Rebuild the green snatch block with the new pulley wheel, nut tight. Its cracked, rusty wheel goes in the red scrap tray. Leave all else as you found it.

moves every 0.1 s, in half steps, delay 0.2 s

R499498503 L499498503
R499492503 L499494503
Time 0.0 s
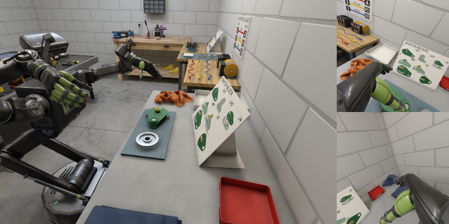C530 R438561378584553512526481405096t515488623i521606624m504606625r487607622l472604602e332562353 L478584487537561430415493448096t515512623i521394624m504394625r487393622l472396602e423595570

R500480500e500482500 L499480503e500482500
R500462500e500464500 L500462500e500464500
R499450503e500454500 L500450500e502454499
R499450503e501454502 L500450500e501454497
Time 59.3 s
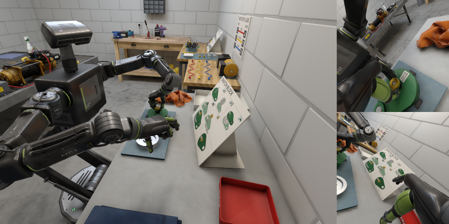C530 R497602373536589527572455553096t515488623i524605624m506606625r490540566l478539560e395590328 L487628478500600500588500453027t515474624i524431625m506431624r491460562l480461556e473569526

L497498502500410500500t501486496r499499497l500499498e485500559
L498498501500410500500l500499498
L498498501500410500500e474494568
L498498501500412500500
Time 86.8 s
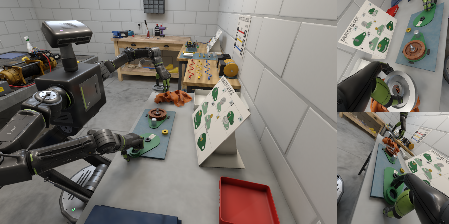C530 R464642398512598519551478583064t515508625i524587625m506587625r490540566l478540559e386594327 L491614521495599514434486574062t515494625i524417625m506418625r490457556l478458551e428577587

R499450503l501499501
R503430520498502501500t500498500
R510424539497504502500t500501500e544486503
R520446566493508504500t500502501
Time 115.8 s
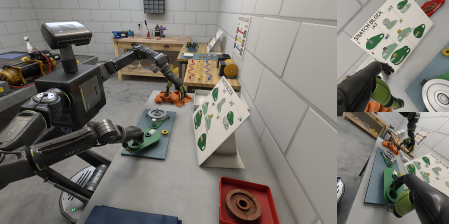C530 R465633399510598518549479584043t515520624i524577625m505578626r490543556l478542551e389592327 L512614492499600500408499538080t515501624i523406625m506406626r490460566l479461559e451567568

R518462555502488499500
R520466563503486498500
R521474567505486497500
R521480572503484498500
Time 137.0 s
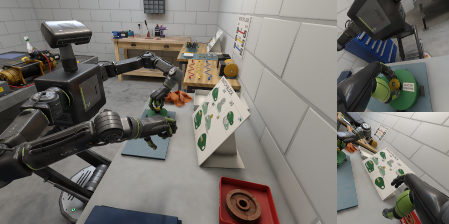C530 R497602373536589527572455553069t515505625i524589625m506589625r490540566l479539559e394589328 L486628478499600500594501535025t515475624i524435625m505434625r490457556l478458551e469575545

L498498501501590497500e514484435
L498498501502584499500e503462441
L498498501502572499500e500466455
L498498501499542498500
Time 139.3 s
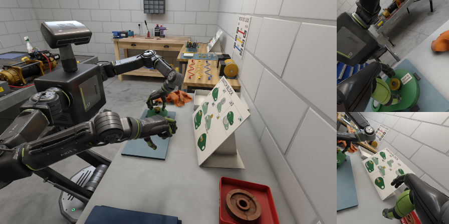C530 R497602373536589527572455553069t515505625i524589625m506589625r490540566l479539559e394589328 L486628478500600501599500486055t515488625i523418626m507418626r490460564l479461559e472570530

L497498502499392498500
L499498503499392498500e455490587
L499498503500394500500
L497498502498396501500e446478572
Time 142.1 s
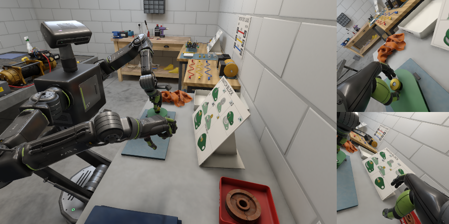C530 R497602373536589527572455553069t515505625i524589625m506589625r490540566l479539559e394589328 L486627478500600500485500401037t515478623i523426625m506427624r490460565l478461559e464546519

hold
hold
hold
hold
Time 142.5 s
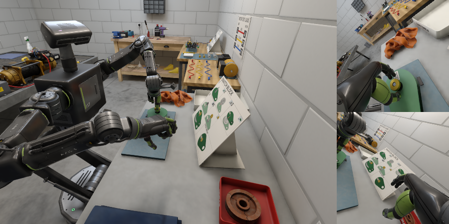C530 R497602373537589527572455553069t515505625i524589625m506589625r490540566l479539559e394589328 L486627478500600500503500400044t515483625i523423626m507423625r490460566l478461560e465548517

hold
L500498500t500497500i500504500m500503500
L501498497t500493499i500504499m500503499r500500499l501500499
Lt500495500i500505500m500505500r500501500l501500500
Lt500489500i500512500m500512500r500501500
Lt500490500r500500501
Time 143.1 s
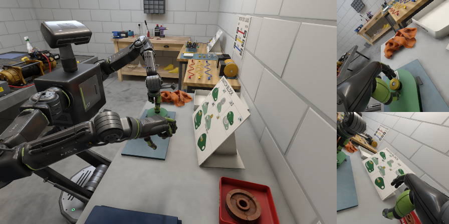C530 R497602373536589527572455553069t515505625i524589625m506589625r490540566l479539559e394589328 L486627477500600500503500400037t515479624i523427625m506426625r490460566l479461559e465548516

Lt500492498i500503498m500503498r500499499l500500499
Lt502483494i499506497m499506496r500500497l500500497
L500500500500504500500t502475491i498510496m499510495r500500497
L499498503500524500500t502477492r500500497l501500497e494490501
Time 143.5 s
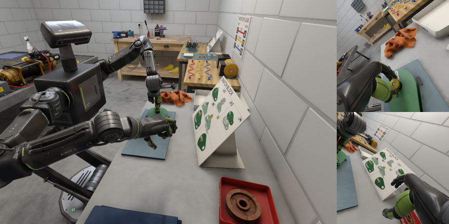C530 R497602373537589527572455553069t515505625i524589625m506589625r490540566l479539559e394589328 L486627478500600500503500400027t515474624i524432625m507431625r490460566l479461559e465548516

L498498504500548500500t502476492i498514496m500513495r500500497
L498498504500570500500t502480494i499512497m500512496r500500497l501499498
L500498504500584500500t501484496i499509498m500509498r500500497l500500498
L499498503500590500500t501483495r500500497l500500498e485484547
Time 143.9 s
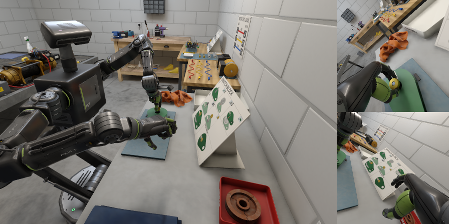C530 R497602373536589527572455553069t515505625i524589625m506589625r490540566l479539559e394589328 L486627477500600500478500402025t516472624i523433625m506431625r490460562l479461556e464547517

L499498503500590500500t501481494l500500498
L499498503498588501500t501482495r500499498l500499498
L499498503498586501500t501480494e483502574
L499500503499584498500t501478493i499510497m500510496r500499499l500499499
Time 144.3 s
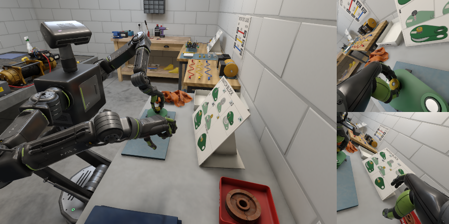C530 R497602373537589527572455553069t515505625i524589625m506589625r490540566l479539559e395589328 L486627477500600500422500437026t516474624i523433625m506432625r490460559l479460553e461544527

L501500502499580498500t501475492i499511497m500511496r499499499l500499499
L501498502498576501500t501474491i499512497e474520580
L501498502498572501500r500499499l500499499
L501500502500568500500r500499499
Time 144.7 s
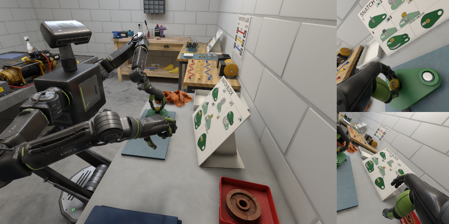C530 R497602373537589527572455553069t515505625i524589625m506589625r490540566l479539559e394589328 L486627477500600500401500487025t516474624i523434625m505433625r490459557l478459552e458546544

L501500502500564500500e481544568
L501500502498562501500
L503500501498558501500
L503500501498556501500
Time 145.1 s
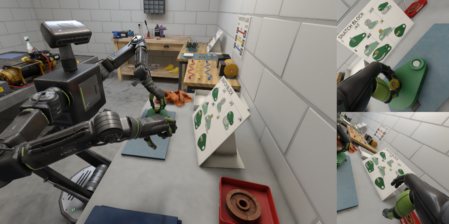C530 R497602373537589527572455553069t515505625i524589625m506589625r490540566l479539559e394589328 L486627478500600501410500543025t515473624i524434625m505433625r490458556l478458551e452553558

L503500501498554501500
L503498501498552501500
L503498501498550501500
L502500499498550501500
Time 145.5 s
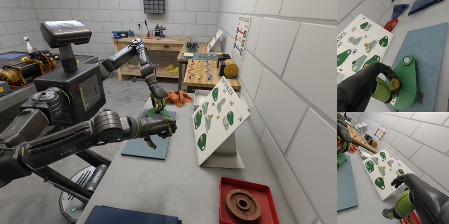C530 R497602373537589527572455553069t515505625i524589625m506589625r490540566l479539559e394589328 L486627478500600501435500576025t515474624i524434625m505433625r490458556l478458551e449558566

L502498499498550501500
L502498499499552503500
L503498498499554503500
L503498498498556501500e522524486
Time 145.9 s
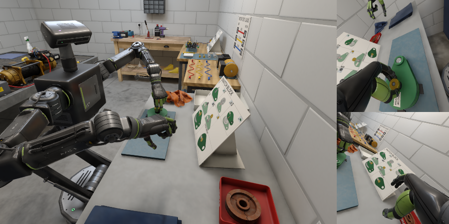C530 R497602373537589527572455553069t515505625i524589625m506589625r490540566l479539559e394589328 L486627478501600500467500595025t516474624i524434625m506433625r490458556l478458551e449564569

L502498499498556501500
L501498497499558503500
L501498497499562503500
L501498497498566501500t499474491m501510496r500499500e537516458
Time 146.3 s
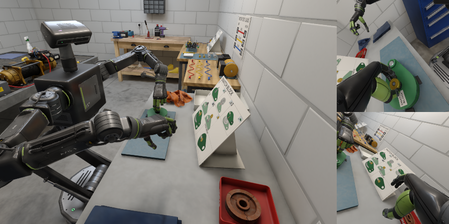C530 R497602373537589527572455553069t515505625i524589625m506589625r490540566l479539559e394589328 L486627478501600500509500600025t516473624i524434625m506433625r490458556l478458551e453569567

L501498497500570500500
L501498497501576502500
L501498497499580503500e541508434
L501498497499584503500
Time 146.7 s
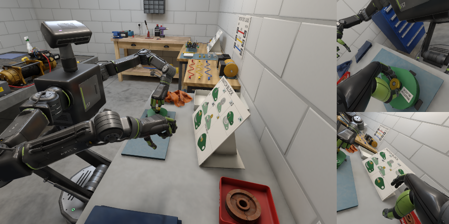C530 R497602373537589527572455553069t515505625i524589625m506589625r490540566l479539559e394589328 L486628478501600500556499583025t516473624i524434625m507432625r490457556l478458551e461573559

L500498496501586502500
L500498496501588502500e531498422
L498498497500590500500e525488423
L498498497500592500500
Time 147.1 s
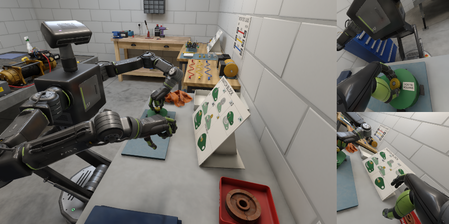C530 R497602373536589527572455553069t515505625i524589625m506589625r490540566l479539559e394589328 L487628478500600500591500542025t516473624i525433625m507432625r490457556l478458551e469576545

L498498497501592502500e513484433
L499498498501584502500e504462439
L499498498500572500500
L497498499500542500500e502486473
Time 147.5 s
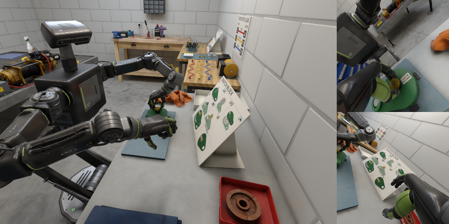C530 R497602373536589527572455553069t515505625i524589625m506589625r490540566l479539559e394589328 L487628478500600500595500468025t515472624i525433625m507431625r490457556l478458551e473573531

L497498499501516502500
hold
Lt501478493i497512496m499511496
Lt501482495i498509497m499509497
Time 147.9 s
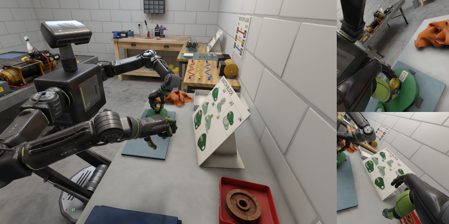C530 R497602373537589527572455553069t515505625i524589625m506589625r490540566l479539559e394589328 L487628478500600500583500444025t515472624i525433625m507431625r490457556l478458551e473569525

Lt500494498i499503499m500503499
Lt500501500i501499500m501499500
Lt500503500i500497500m501497500
Lt500505500i500495500m500495500
Lt500508500i499493500m499493500r500501502l500502504
Lt500506500i499495500m499497500r500502506l500501503
Li499498500r500502506l501502505
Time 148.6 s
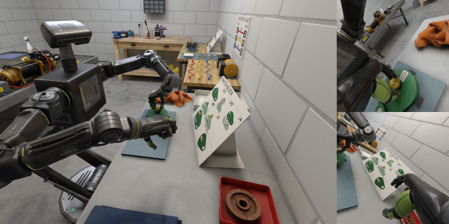C530 R497602373536589527572455553069t515505625i524589625m506589625r490540566l479539559e394589328 L487628478500600500583500444032t515476624i525429625m507427625r490457556l478458551e473569525

L498498501500494500500t500506500i500495500m500496500r500500502l500500503
L498498501499464498500t500507500i500494500m500494500r500500502l500500503
L499498503499430498500r500500502l500500502e497504530
L499498506500408500500
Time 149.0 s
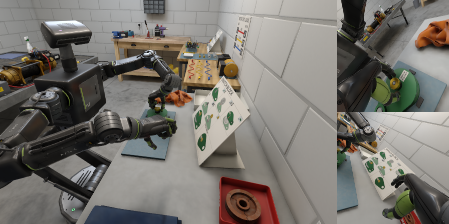C530 R497602373536589527572455553069t515505625i524589625m506589625r490540566l479539559e394589328 L486628477500600500584501446044t515483624i524423625m506423625r490459562l478460556e473569525

L498498504500398500500r500500502l501500501e485500563
L497498502500392500500r500500502l501500501
L498498501500392500500e469494583
L498498501500392500500l500501501
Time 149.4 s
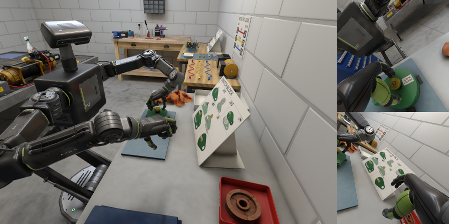C530 R497602373536589527572455553069t515505625i524589625m506589625r490540566l479539559e394589328 L487628478500600500600500506055t515488624i524418625m506418625r490459564l478460558e471570535

L499498503499392498500e453486583
L498498504499394498500
L497498502499396498500e445474567
L497498502499400498500
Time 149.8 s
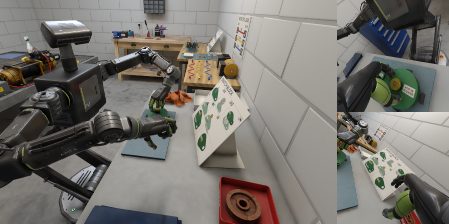C530 R497602373536589527572455553069t515505625i524589625m506589625r490540566l479539559e394589328 L487628477500600501565499576055t515488624i524418625m506418625r490459565l479461559e463568553

L498498501499402498500e449444532
L498498501497412499500
L497496499498424501500e464410476
L498498501500432500500e468400452
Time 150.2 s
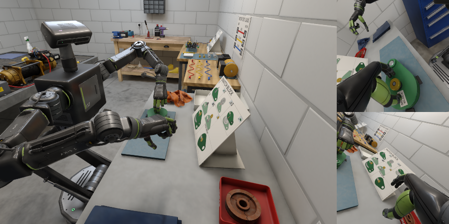C530 R497602373537589527572455553069t515505625i524589625m506589625r490540566l479539559e394589328 L487628478500600501494499600055t515488624i524418625m506418625r490459565l479461559e452560564

L499498503502444499500e477430460
L498498501500454500500e489468479
L498498501498456501500e499492491
L498498501500456500500e508508502
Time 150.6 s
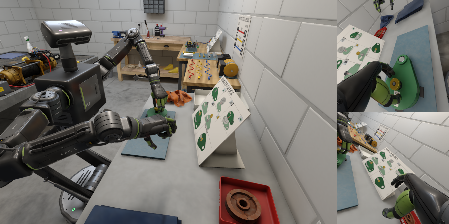C530 R497602373536589527572455553069t515505625i524589625m506589625r490540566l479539559e394589328 L486628478500600501447499585055t515488624i524418625m506418625r490459565l479461559e445542557

L498500501500444500500e521530508
L501498502499428498500e534544502
L501498502499414498500e549546484
L501496502500404500500e553522448
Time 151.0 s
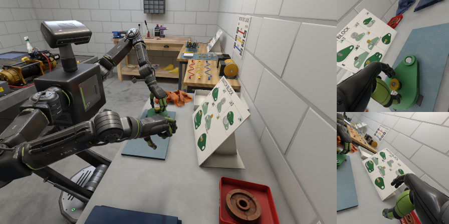C530 R497602373537589527572455553069t515505625i524589625m506589625r490540566l479539559e394589328 L486628478499600500421499561055t515488624i524418625m506418625r490459565l479461559e447544557

L500498500502398499500
L500498500502394499500e538474391
L498498501502392499500t501498501i500501500m500501500
L497498502500390500500t501489500i500505500m500505499r500500499l500500499e525488397
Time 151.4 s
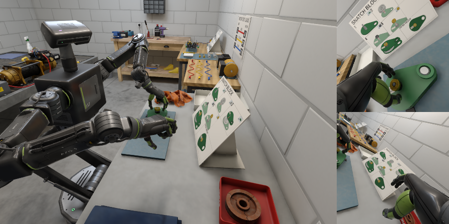C530 R497602373536589527572455553069t515505625i524589625m506589625r490540566l479539559e394589328 L487628478500600500400500497055t515488624i524418625m506418625r490459565l479461559e457548548

L498500504500390500500t500498500i500501500m500501500r500500501l501500500
L498500504501390502500t500489498i500506499m500506499r500500499l501500499
L498498501501394502500t500501500i500502500m500502500r500500501l500500501e515512437
L498498501500400500500t500493500i500504500m500503500r500500499l500499500
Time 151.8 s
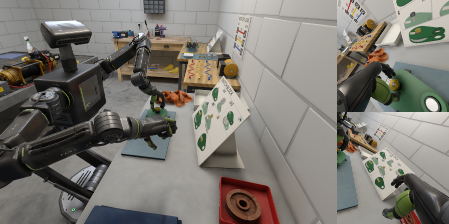C530 R497602373537589527572455553069t515505625i524589625m506589625r490540566l479539559e394589328 L487628478501600499433500426046t515482624i524421625m506421625r490459565l479461559e463546527

L498498501502422499500t500504501i500499501m500500501r500500501l500500501
L498498501500460500500i500499500
L499498503
hold
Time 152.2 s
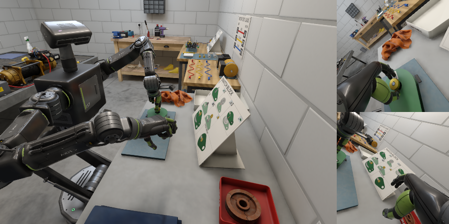C530 R497602373536589527572455553069t515505625i524589625m506589625r490540566l479539559e394589328 L486628477500600500498500400039t515478624i524424625m506424625r490459565l479461559e466549517

Lt500501500
hold
hold
hold
Lt500497500i500504500m500503500
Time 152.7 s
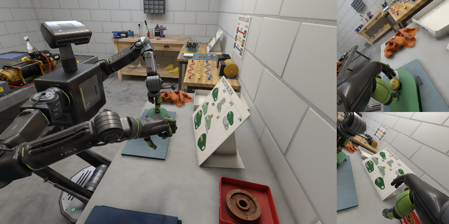C530 R497602373537589527572455553069t515505625i524589625m506589625r490540566l479539559e394589328 L486628477500600500503500400044t515483624i524423625m506423626r490460566l479461560e466549517

Lt500494499i500503500m500503499r500500499l500500499
Lt500497500i500503500m500502500r499500500l500500499
Lt500492499i500503500m500504499r500500499
Lt500498500i500503500m500503500r500500501l500500501
Lt500493500i500509500m500508500
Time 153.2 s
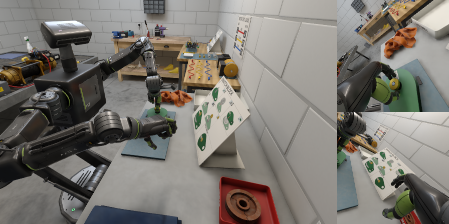C530 R497602373536589527572455553069t515505625i524589625m506589625r490540566l479539559e394589328 L487628477500600500503500400037t515479624i524427625m506426625r490460566l479461559e466549517

Lt500494499i500504499m500503499r500500499l500500499
Lt501485496i499506498m500507497r500500497l501500497
L498500501500502500500t502479493i499508497m499509496
L498498501500522500500r500500497l501499497
